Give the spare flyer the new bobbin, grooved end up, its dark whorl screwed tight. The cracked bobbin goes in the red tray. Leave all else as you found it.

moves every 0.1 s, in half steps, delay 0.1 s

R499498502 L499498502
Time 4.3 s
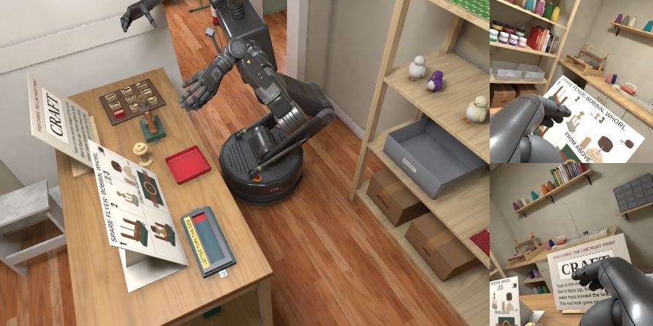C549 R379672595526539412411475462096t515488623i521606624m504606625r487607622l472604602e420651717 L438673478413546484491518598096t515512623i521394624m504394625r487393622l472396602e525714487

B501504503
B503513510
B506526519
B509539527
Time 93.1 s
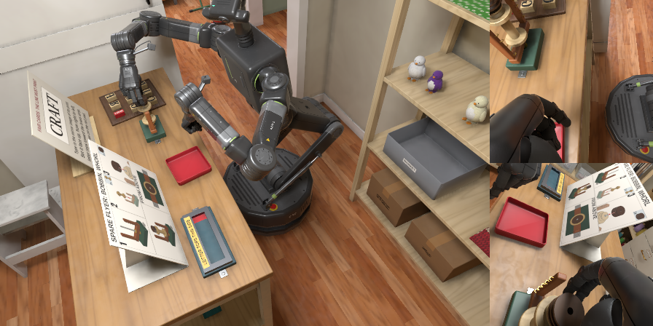C549 R380714527501600501493501400035t514522624i524572625m506571625r490540561l479540555e382683627 L447725490545589500574462445052t515499625i515408626m506456574r490459566l479461559e495710433

R504498501499606502500t504519495i499489498m500491497r500500497l500500498e515444495
R504498501501608503500t504515497i499491499m500492498l500500498
R504498501502610501500t504512498i499493499m500494499r500501498l500501498
R504498500502610501500t503512498i499492499r500501498l500501498
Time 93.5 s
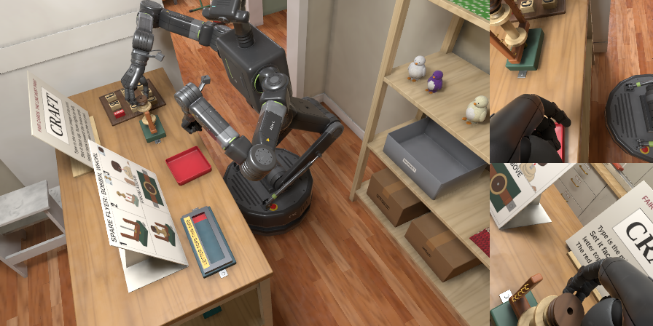C549 R381714528501600500426501432036t515521624i524573625m506571625r490540558l479540553e384672623 L447725490545589500574462445052t515499625i515408626m506456574r490459566l479461559e495711433

R504498500502612501500e516442408
R504498500502616501500t503514497m500493498r500501499l500501499
R504498500504616501500t503515497i499492498e528450391
R504500500504616500500r499502499e551432393
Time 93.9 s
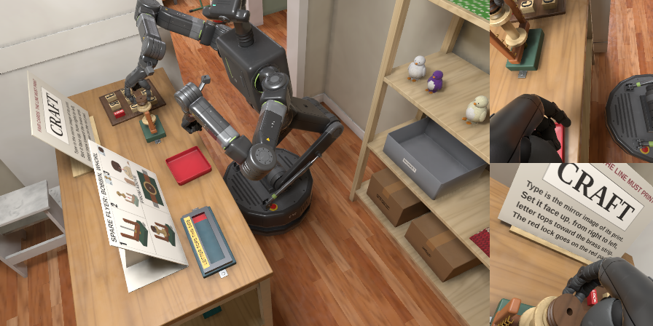C549 R381714528501600499400501506036t514521624i524572625m506571625r490541557l478541551e388662604 L447725490545589500574462445052t515499625i515408626m506456574r490459566l479461559e495710433

R504500500504614500500t504516497i499491498m500493498e575414398
R504498500502614501500t504518496i499490498m500492498e571436403
R503496499502616501500t504520495m500491497
R503498499502616501500i498489498e523512421
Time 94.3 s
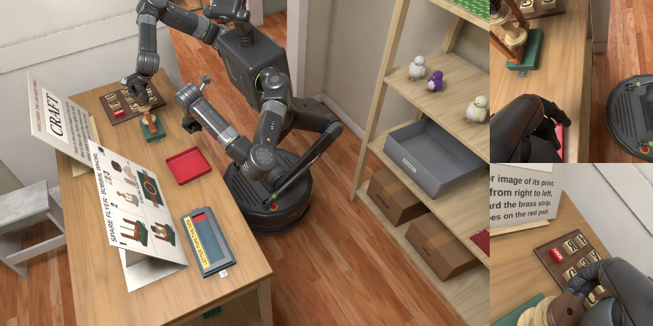C549 R381714528500600499436500576036t515521624i524572625m506571625r490542556l478541551e400651585 L447725490545589500574462445052t515499625i515408626m506456574r490459566l479461559e495710433

R501498498503600499500e527508433
R502498501501560498500
R502496501500522500500
hold
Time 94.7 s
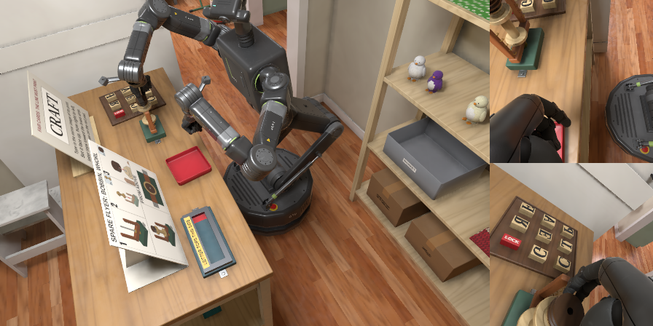C549 R381714527500600500477500597036t515521624i524573625m506571625r490542556l478541551e403651577 L447725490545589500574462445052t515499625i515408626m506456574r490459566l479461559e495710433

hold
R499498502498496499500t503517497i499490498
R499498502498490499500t501508499i500495499m500496499
R499498502500474500500t500499500i500501500m500501500
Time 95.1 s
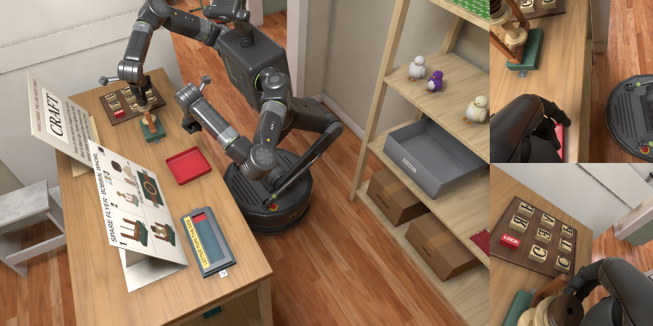C549 R381714527500600500475500597036t515521624i524573625m506571625r490542556l478541551e403651577 L447725490545589500574462445052t515499625i515408626m506456574r490459566l479461559e495710433

R499498502500456500500
R499498502500426500500t500499500i500502500m500502500e500478539
R501498503498400499500t500498500i500502500m500502500
R503496503500386500500t500496500i500504500m500503500
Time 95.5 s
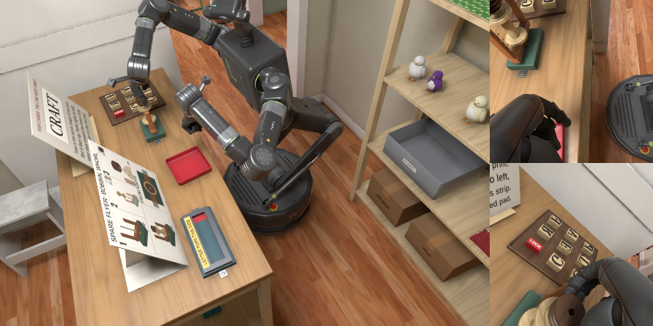C549 R381714527500600500433500574041t515519624i524575625m506574625r490542556l478541551e403648585 L447725490545589500574462445052t515499625i515408626m506456574r490459566l479461559e495710433

R500496504500384500500t500494500i500504500m500506500r500500503l500499501e479492588
R499498504500386500500t500496500r500499504l501498505
R500498504498386499500r500498507l500499504e469518604
R501498503498386499500r500499504l500499503
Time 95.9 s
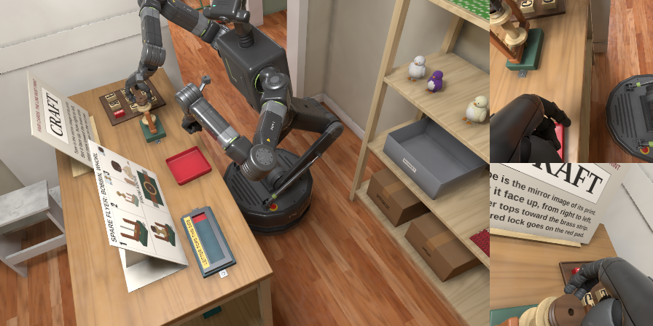C549 R381714527501600500400501501051t515514624i524579625m506580626r490541561l478540555e397648604 L447725490545589500574462445052t515499625i515408626m506456574r490459566l479461559e495710433

R501498503498386499500r500501503l500500502e465548604
R499500502498388499500m500499500r500500502
R499498504498390499500r500500502l501500502
R499500504498396499500e474566563
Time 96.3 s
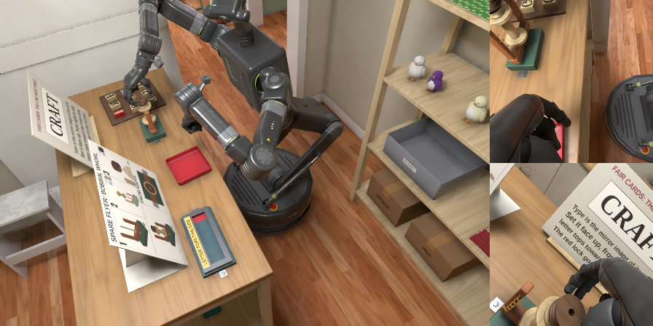C549 R381714527500600501430501428051t515514624i524579625m506580626r490541564l478540557e391660624 L447725490545589500574462445052t515499625i515408626m506456574r490459566l479461559e495710433

R497498501498402499500r500500502l500500502
R498498499498404499500l500500502e466584515
R501500498499404497500r500499501e454610491
R500502500501398498500e456616464
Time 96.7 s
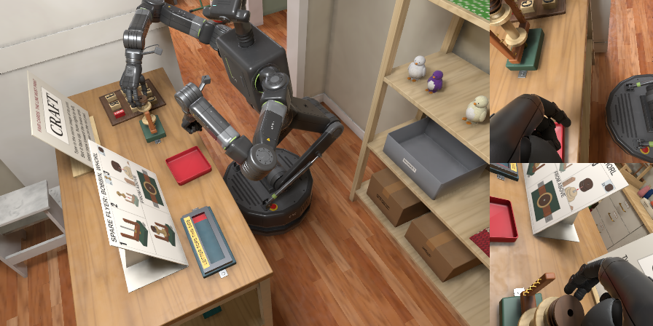C549 R381714527500600500491500400051t515514624i524579625m506579626r490541566l478539559e384676628 L447725490545589500574462445052t515499625i515408626m506456574r490459566l479461559e495711433

R499498502500392500500
R502498501498386499500
R504498500499384497500
R504500500501398498500
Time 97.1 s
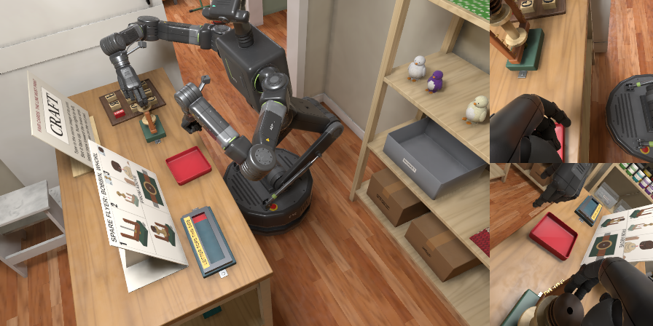C549 R381714527500600500564499423051t515514624i524579625m506579626r490540566l478539560e379689615 L447725490545589500574462445052t515499625i515408626m506456574r490459566l479461559e495710433

R504500500500438500500
hold
hold
hold
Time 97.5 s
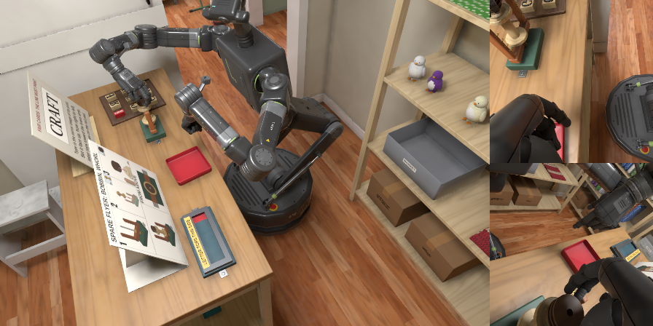C549 R381714527501600499582499443051t515514624i524579625m506579626r490540566l478539560e379691607 L447725490545589500574462445052t515499625i515408626m506456574r490459566l479461559e495710433

R499498502t500501500i500499500m501499500
R499498502502504501500t500505500i500495500m501495500
R499498502500508500500m500495500
R501498503500516500500t500505500i500495500m500495500
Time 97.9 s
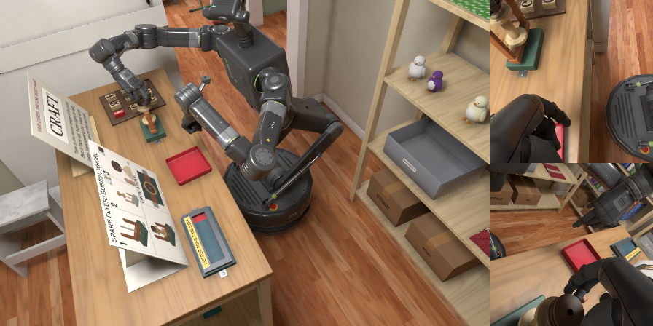C549 R381714527501600500581500441043t515517624i524575625m507575626r490540566l478539560e379690608 L447725490545589500574462445052t515499625i515408626m506456574r490459566l479461559e495710433

R501498503500528500500t500504500i500495500m500495500
R501498503500544500500t500504500e502490539
R501498503500574500500t501506499m500497499
R500498504500598500500t503522494i498489497m499490496r500500498l501500498
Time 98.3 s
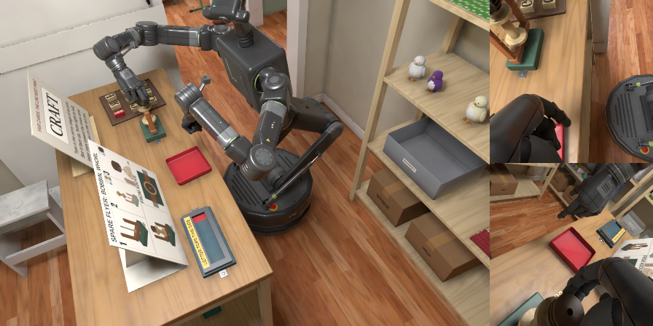C549 R381714527501600501558500419038t514519625i524573626m507572626r490540566l478539560e379689616 L447725490545589500574462445052t515499625i515408626m506456574r490459566l479461559e495710433

R500498504500608500500t504535488i498483495m499484493r500500497
R501498503499606502500t504532489m499485494r500500497l501500497e517460556
R503496503499606502500t504529491i498484496m500486495r500500497
R504496501499604502500t503527492i498485496m500487496r500500497l501500498
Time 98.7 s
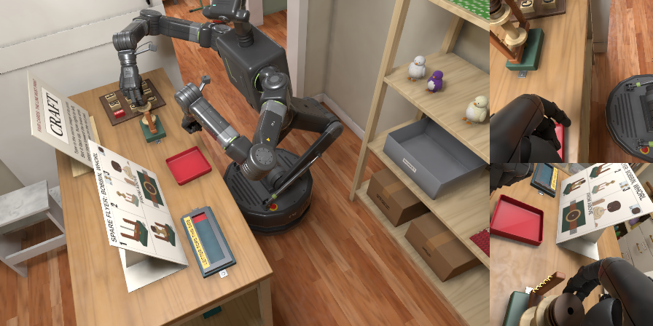C549 R380714527500600501487501401035t514522624i524573625m506571625r490540563l479539557e383682628 L447725490545589500574462445052t515499625i515408626m506456574r490459566l479461559e495710433

R504496501500604500500t503524493i498486497m500488496r500500497l500500498
R504496501500606500500t503520495i499489498m500490497r500500497l500500498e512442464
R502496501500610500500t503516497i499491499m500492498l500500498
R502496501502612501500t503514497i499492498m500493498r500501497l500501498
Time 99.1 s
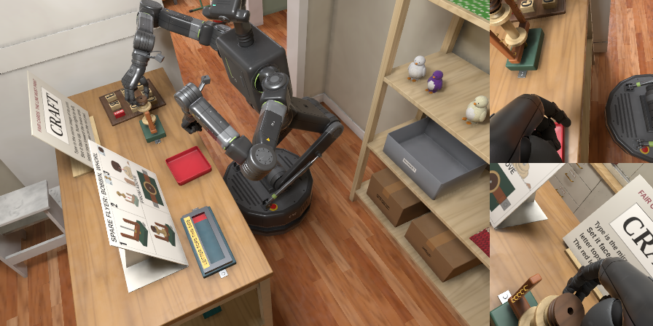C549 R381714528502600500423501437036t515521624i524573626m506572625r490540559l479540554e385671622 L447725490546589500574462445052t515499625i515408626m506456574r490459566l479461559e495710433

R504496501502614501500t502513497m500494498l500501498e518444402
R504498501504614501500t502512498i499493499m500495499l500501498
R504498500504614501500t502515497i498492498m500493498r500501499e538440395
R504498500504614501500t503522495i498489498m499490497l500501499e561422395
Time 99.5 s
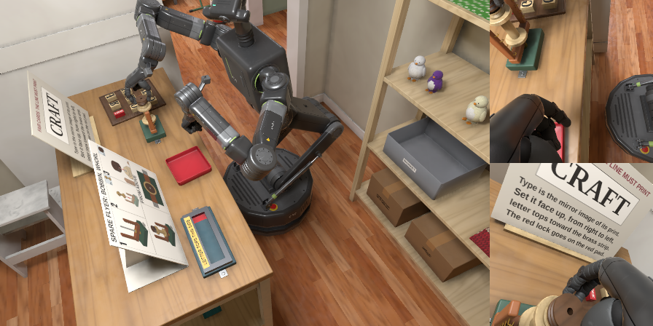C549 R381714528501600499401501511036t514521624i524572625m506572625r490541557l478541552e389660603 L447725490545589500574462445052t515499625i515408626m506456574r490459566l479461559e495710433

R504496501504616501500r500501499e579416397
R502496501502618501500t504525493i499486497m500488496r500501499e566450403
R502496501502616501500t503524494r499501499
R500496500500614500500
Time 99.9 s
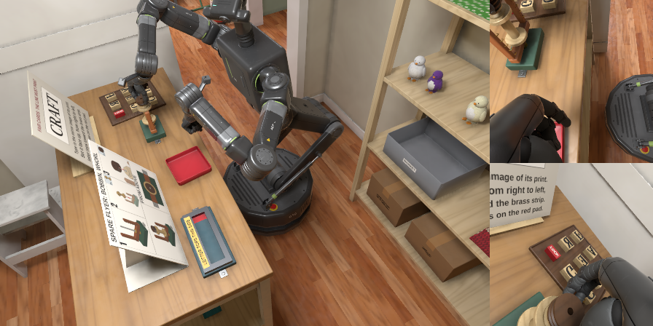C549 R381714527500600500440500580035t514521624i524572625m506571625r490542556l478542551e401650584 L447725490545589500574462444052t515499625i515408626m506456574r490459566l479461559e495710433

R500496500500590500500t503522494i498487497m500489497r500501500
R502496501500546500500t504521495i498488497
Rt505519496i498489498m499490498
R501496503t504518496i498490498m499491497
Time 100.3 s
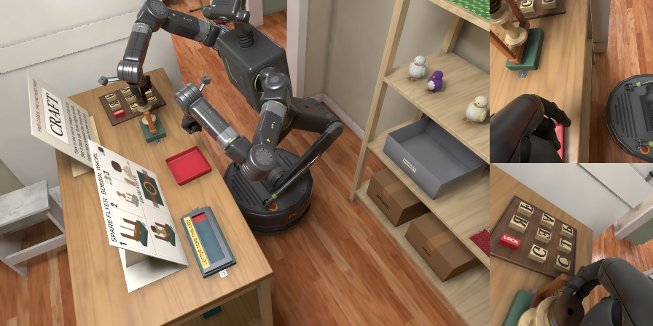C549 R381714527500600500478500597036t514521624i524572625m506571625r490543556l478542551e401654578 L447725490545589500574462445052t515499625i515408626m506456574r490459566l479461559e495710433

Rt503517496
Rt502512498i499492499m500494498e507494494
R501496503500496500500t501504500i500497500m500498500
R501496503500490500500t500499500i501500500m500501500
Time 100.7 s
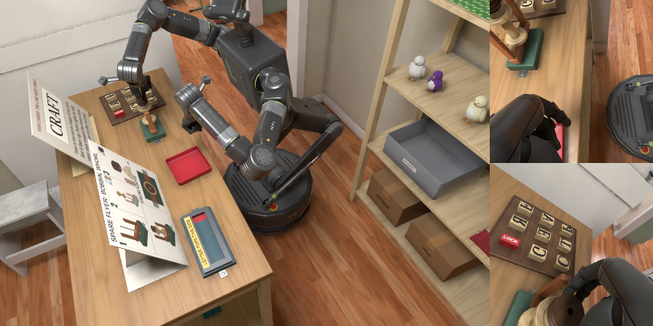C549 R381714527500600500477500597037t515520624i523573626m506572626r490543556l478542551e402652577 L447725490545589500574462445052t515499625i515408626m506456574r490459566l479461559e495710433

R499496502500474500500t500499500i500501500m500501500
R499498502500456500500t499499500i500502500m500502500
R501498503498426499500t500498500i500502500m500502500
R500498504498402499500t500495500i500505500m500506500r500499501l500499501
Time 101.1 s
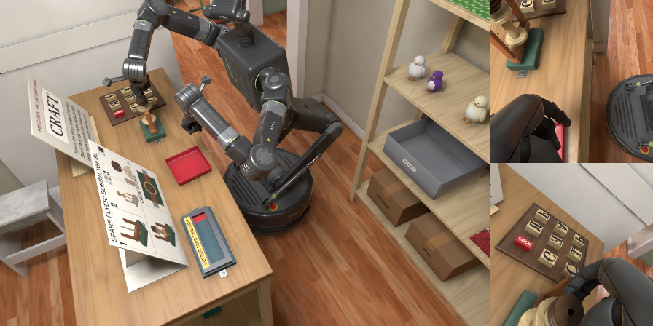C549 R381714527501600500447500585041t515518625i524575626m505575626r490543556l478542551e401651582 L447725490545589500574462445052t515499625i515408626m506456574r490459566l479461559e495710433

R500498504500390500500m501507499r500498504l500500503e484484575
R500498504500386500500m501505500r500499503l500499503
R501498503500384500500m501501500r500499507l501497504e476502598
R499498504498384499500m500499500r500499505l501498505
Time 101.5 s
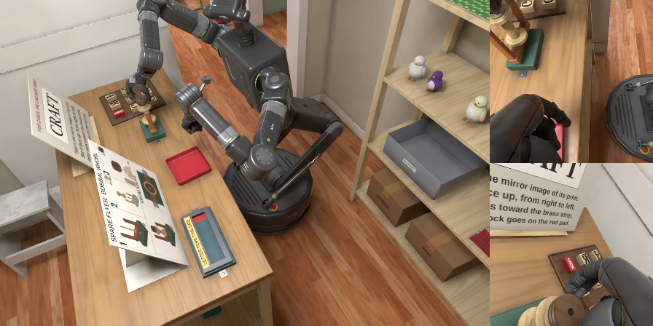C549 R381714527501600500402501522051t515514625i524580626m506581626r490541561l478540555e397649599 L447725490545589500574462445052t515499625i515408626m506456574r490459566l479461559e495710433

R499498504498384499500r500499505l500500503
R500498504498386499500l500501503e468548608
R501498503498390499500
R499498502498392499500
